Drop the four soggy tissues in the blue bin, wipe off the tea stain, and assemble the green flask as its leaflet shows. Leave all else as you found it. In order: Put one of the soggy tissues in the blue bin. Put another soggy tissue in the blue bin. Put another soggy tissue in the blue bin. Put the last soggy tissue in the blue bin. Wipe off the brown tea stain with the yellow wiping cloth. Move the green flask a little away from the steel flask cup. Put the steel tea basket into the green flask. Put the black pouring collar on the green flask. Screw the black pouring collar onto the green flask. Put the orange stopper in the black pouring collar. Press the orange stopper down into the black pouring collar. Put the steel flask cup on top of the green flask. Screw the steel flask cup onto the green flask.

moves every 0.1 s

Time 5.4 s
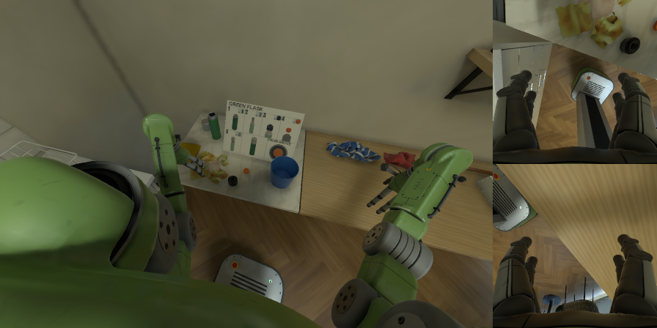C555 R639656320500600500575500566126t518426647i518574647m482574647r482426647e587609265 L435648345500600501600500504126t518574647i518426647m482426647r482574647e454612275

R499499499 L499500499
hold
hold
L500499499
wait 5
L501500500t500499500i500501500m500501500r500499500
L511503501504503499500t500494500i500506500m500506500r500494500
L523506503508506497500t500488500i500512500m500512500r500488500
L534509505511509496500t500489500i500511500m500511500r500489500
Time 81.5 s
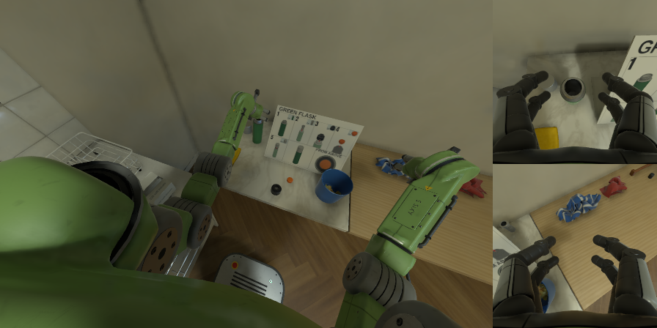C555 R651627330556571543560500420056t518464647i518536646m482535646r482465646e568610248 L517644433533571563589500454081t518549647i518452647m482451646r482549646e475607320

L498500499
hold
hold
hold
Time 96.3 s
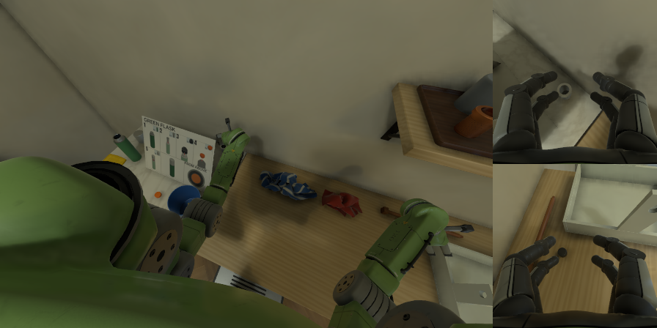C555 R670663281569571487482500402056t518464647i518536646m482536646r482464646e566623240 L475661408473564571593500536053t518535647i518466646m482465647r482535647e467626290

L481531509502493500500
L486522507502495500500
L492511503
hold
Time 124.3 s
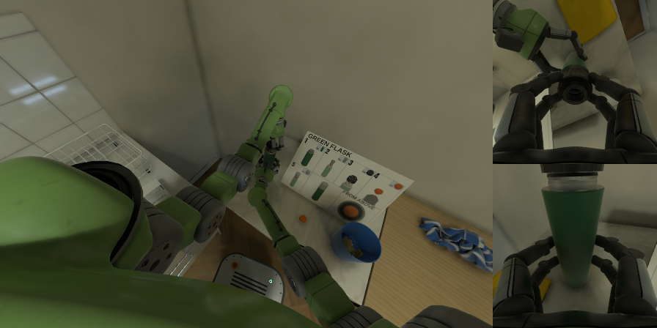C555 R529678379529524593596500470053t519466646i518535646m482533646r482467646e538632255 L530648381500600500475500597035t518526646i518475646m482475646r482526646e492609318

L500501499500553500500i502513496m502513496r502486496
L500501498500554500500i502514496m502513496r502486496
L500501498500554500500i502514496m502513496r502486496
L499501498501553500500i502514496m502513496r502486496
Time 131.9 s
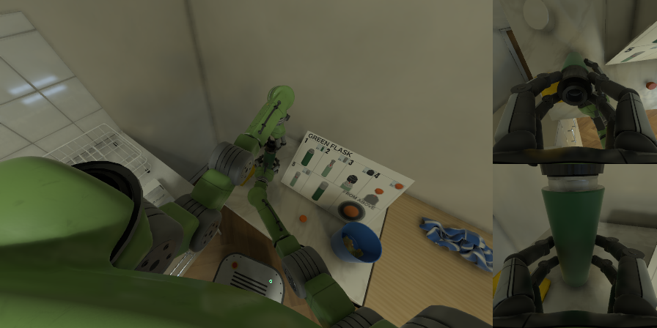C555 R529677379529524593596500470053t519466646i518535646m482533646r482467646e538632255 L530649381500600500560500420035t519525646i518474646m482474646r482526646e490592315

Re500499501 L500498499500554500500m500514496e501511503
L500498498500554500500t500490497i500514496r500486496
L500498498500555500500i500515496m500515496r500485496
L500498499500554500500
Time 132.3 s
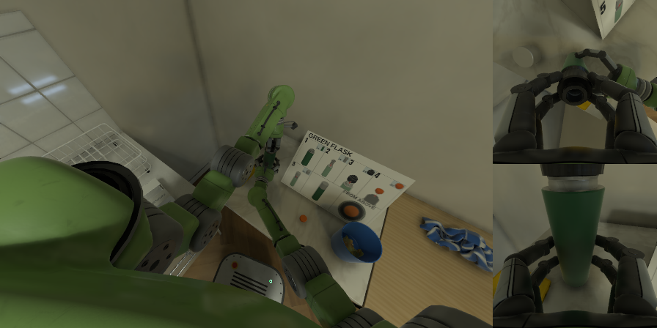C555 R529677379529524593596500470053t519466646i518535646m482533646r482467646e538631255 L530648381500600500486500401035t519525646i518474646m482474646r482526646e490596315

L500498499500554500500
L500498499500554500500
L500498498500554500500i500513496m500513496r500486496
L500498498500554500500
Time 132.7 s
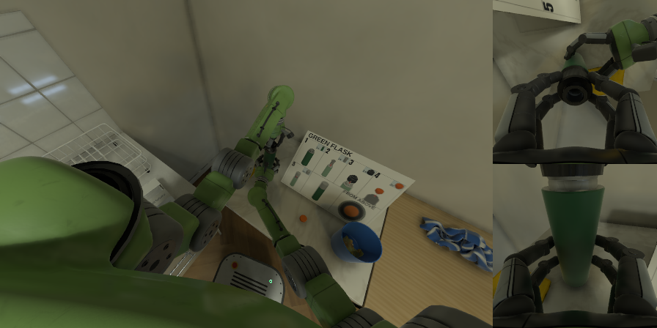C555 R529677379529524593596500470053t519466646i518535646m482533646r482467646e538631255 L530648381500600500421500439035t519525646i518474646m482475646r482526646e491599316

L500498499500554500500t499491497r501487496
L500498499500555500500
L500498499500555500500
L500498499500554500500
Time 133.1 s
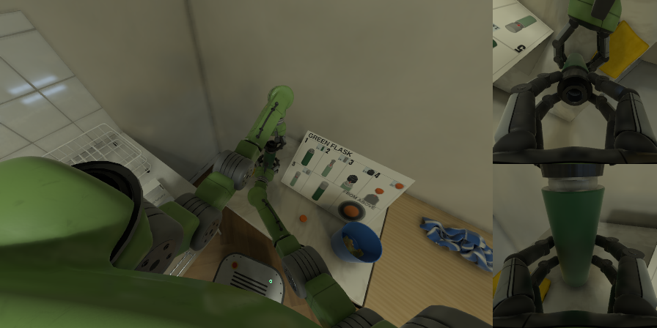C555 R529677379529524593596500470053t519466646i518535646m482533646r482467646e538631255 L530649381500600500401500513036t518526646i518474646m482475646r482526646e491602316

L500498498500554500500t500490497i501514496m501514496r501485496
L500498498500554500500
L500498498500554500500t500489497i501515495m501515495
Rt499521495i501466488m501468489r501531491 L500498499500554500500
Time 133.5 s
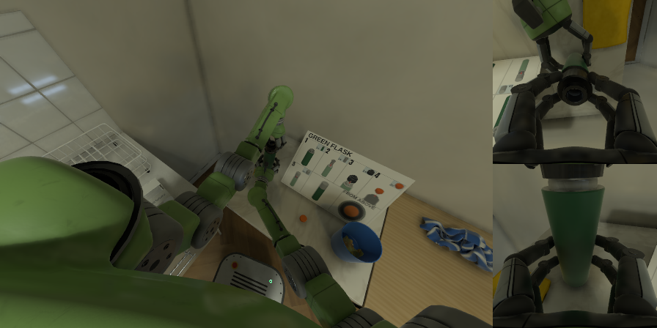C555 R529677379529524593596500470053t519466646i518535646m482533646r482467646e538631255 L530649381500600500438500578035t519525646i518474646m482475646r482526646e491605317

L500498499500555500500m501514496
L500498499500554500500t500490497i501514496r501486496
L500498498500554500500
Rt500522494i501467488m501468489r501532490 L500498498500554500500t499491497i501513496m501513496r501487496
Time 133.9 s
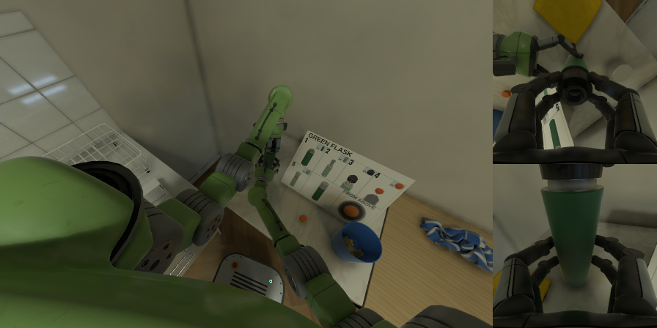C555 R529677379529524593596500470053t518465646i518534646m482533646r482467646e538631255 L530649381500600500511500599035t519525646i518474646m482475646r482526646e492607318

L500498498501555500500i501513496m501513496r501487496
L500498498500554500500i501513496m501513496r501487496
L500498498500551500500i501514496m501514496r501486496
Rt500523494i501466488m501467488r501533489 L500498499500545500500t500492498i501511497m501511497r501489497
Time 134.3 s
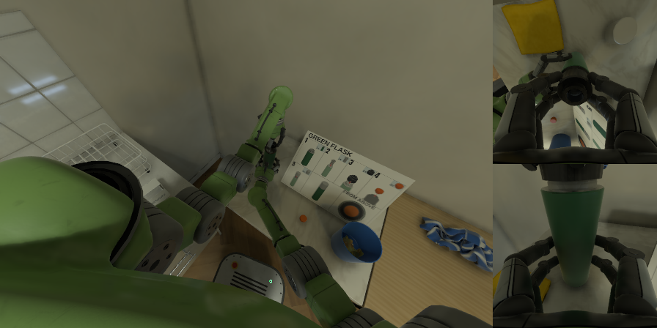C555 R529677379529524593596500470053t518465646i518534646m482533646r482467646e538631255 L530649381500600500577500564035t518526646i518474646m482475646r482526646e492610318

L500498499500528500500t500497499i500504499m500504499r500496499
Lt500501500i500499500m500499500r500501500
Lt500502500i500499500m500499500r500501500
Lt500502500i500499500m500499500r500502500
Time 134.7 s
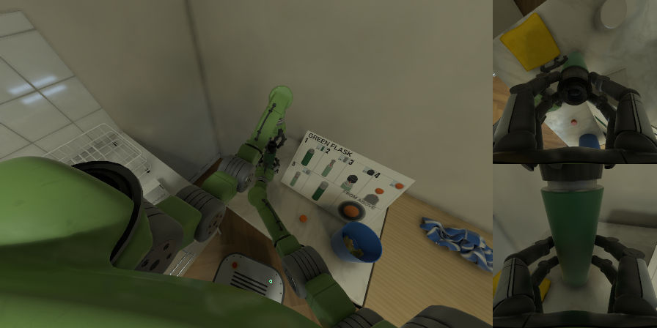C555 R529677379529524593596500470053t518465646i518534646m482533646r482467646e538631255 L530649381500600500590500543039t519527646i518472646m482473647r482527646e492610318

Lt500502500i500498500m500498500r500502500
Lt500505500i500496500m500495500r500505500
Li500495500m500495500
Li500497500
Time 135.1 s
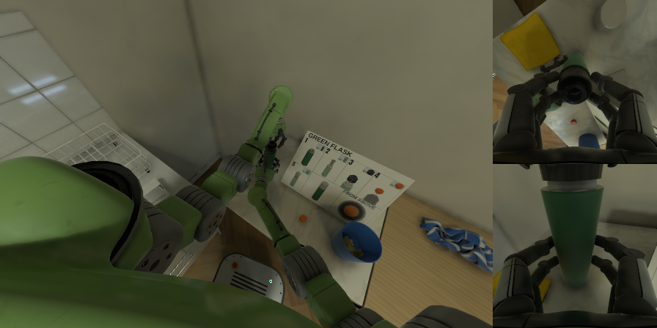C555 R529677380529524593596500471053t518465646i518534646m482533646r482467646e538631255 L530649381500600500590500543047t519532646i518469646m482469647r482531646e492610318

hold
L500499499500497500500r500501500
L500499499500482500500
L500499499500465500500
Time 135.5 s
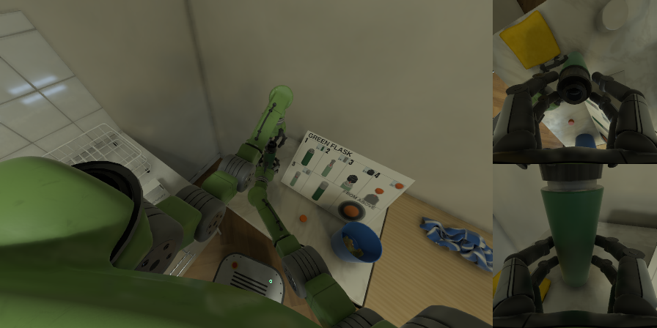C555 R529677380529524593596500471053t518465646i518534646m482533646r482467646e538631255 L530649381500600500585500552049t519533646i518467646m482467647r482533646e492609318

L499500498500453500500
L499499498500448500500
L500499498500446500500
L500499499500446500500
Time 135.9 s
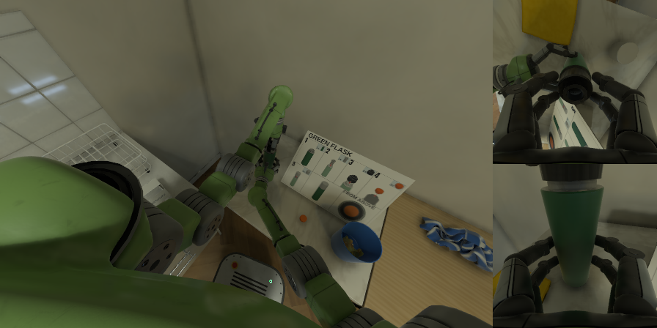C555 R529677380529524593596500471053t518465646i518534646m482533646r482467646e538631255 L530649381500600500530500595049t519533646i518467646m482467647r482533646e492607318

L500499499500446500500
L500499499500446500500
L500500498500446500500
L500499499500446500500
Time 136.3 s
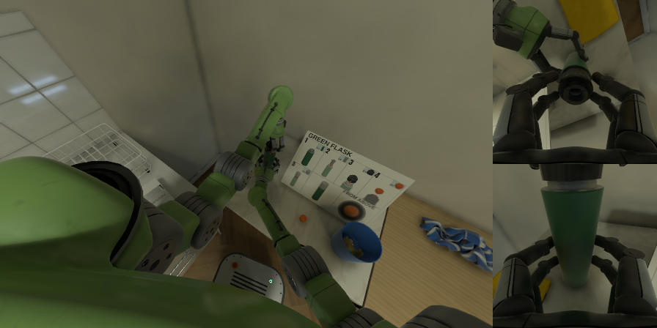C555 R529677380529524593596500471053t518465646i518534646m482533646r482467646e538631255 L530649381500600500454500589049t519533646i518467646m482467647r482533646e491604317

L500499499500446500500
L500499499500446500500
L500499498500446500500
L500499499500446500500
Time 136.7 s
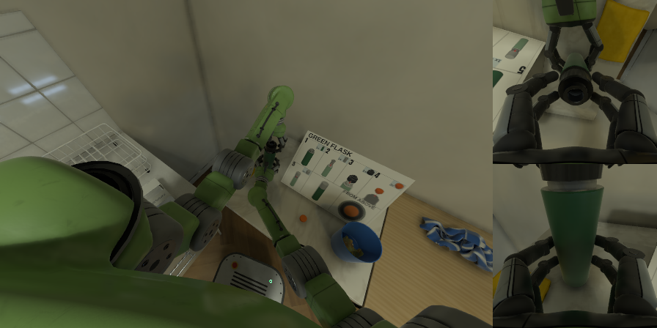C555 R529677380529524593596500471053t518465646i518534646m482533646r482467646e538631255 L530649381500600500405500531049t519533646i518467646m482467647r482533646e491600316

L500499499500446500500
L500499499500446500500
L500499498500446500500
L500499499500446500500
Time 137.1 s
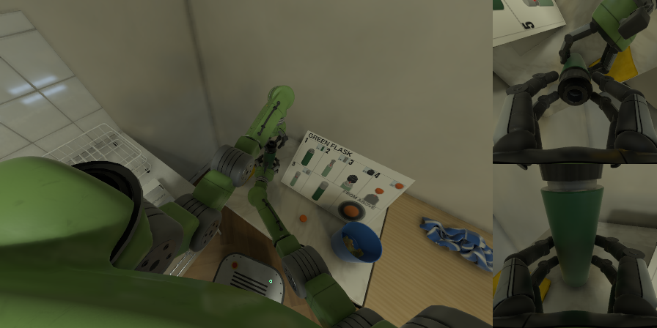C555 R529677380529524593596500471053t518465646i518534646m482533646r482467646e538631255 L530649381500600500411500455049t519533646i518467646m482467647r482533646e491595315

L500499499500446500500
L499499499500446500500
L500499499500446499500
L500499499501446500500
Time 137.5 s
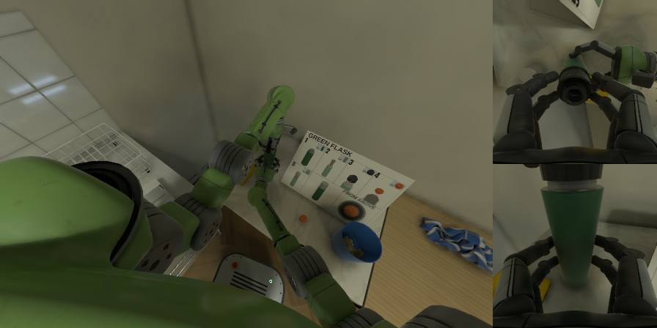C555 R529677380529524593596500471053t518465646i518534646m482533646r482467646e538631255 L530649381500600500468500405049t519533646i518467646m482467647r482533646e490590315

L500499499500446500500
L500499498500446500500
L500499499500446500500
L500500498500446500500
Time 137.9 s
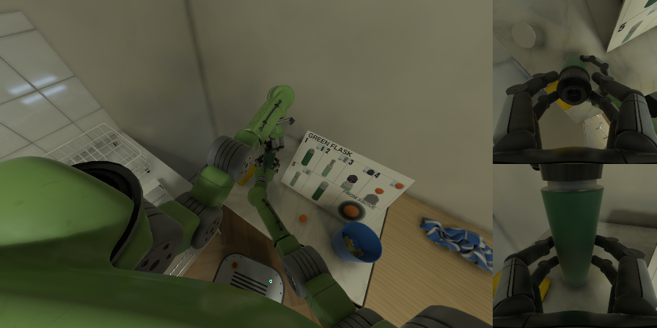C555 R529677380529524593596500471053t518465646i518534646m482533646r482467646e538631256 L530649381500600500543500410049t519533646i518467646m482467647r482533646e490586315

L499499499500446500500
L499499499500446500500
L500499499500449500500
L500499498501455500500
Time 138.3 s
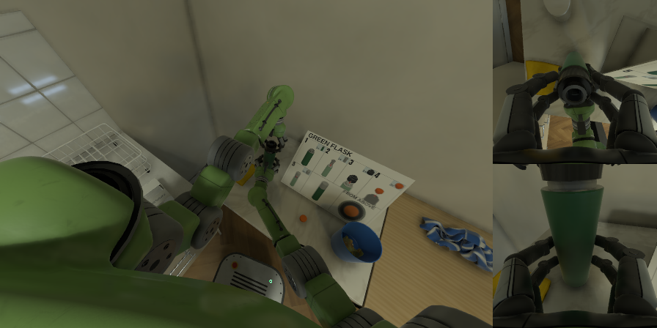C555 R529677380529524593596500471053t518465646i518534646m482533646r482467646e538631255 L530649381500600500594499465049t519533646i518467646m482467647r482533646e490586315

L500499498501472500500
hold
Le502522504
Lt500498500i500502500m500503500r500497500e502522504
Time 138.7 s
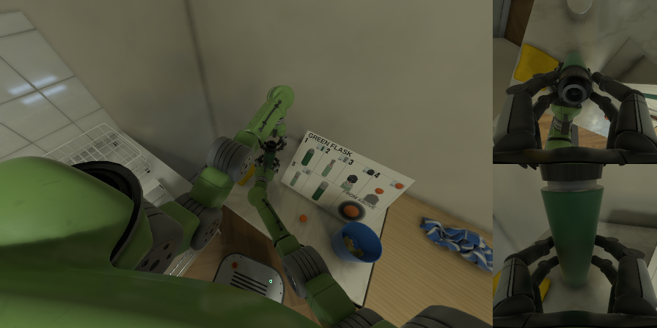C555 R529677380529524593596500471053t518465646i518534646m482533646r482467646e538631256 L530649381500600500599500489049t519533646i518467646m482467647r482533646e490586315

Lt500496500i500505500m500505500r500495500e502522504
Lm500505500e502522504
Lt500496500i500505500m500505500r500495500
Lt500500501i500501500m500501500r500499500
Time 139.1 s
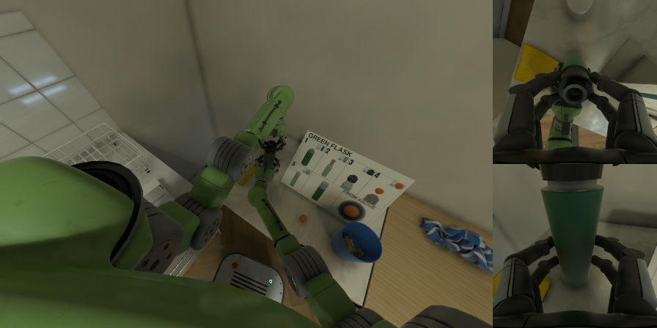C555 R529677380529524593596500470053t518465646i518534646m482533646r482467646e538631255 L530649381500600500599500489041t519529646i518471647m482472647r482528646e490586315

Lt500497500i500506499m500505499r500495499
Lt500493498i500512497m500511497r500489497e502522504
Lt500489496i500517495m500516495r500484495e502522504
Lt500490497e502521504
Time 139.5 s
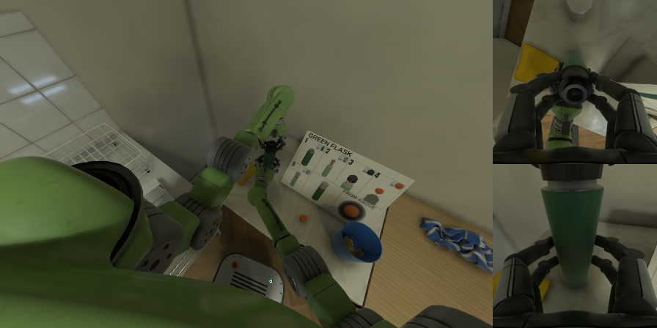C555 R529677380529524593596500470053t518465646i518534646m482533646r482467646e538631255 L530649381500600500599500488037t519527646i518473646m482474646r482525646e490586315

Le502521504
Lr500487496e502521504
Le502521504
Le502521504
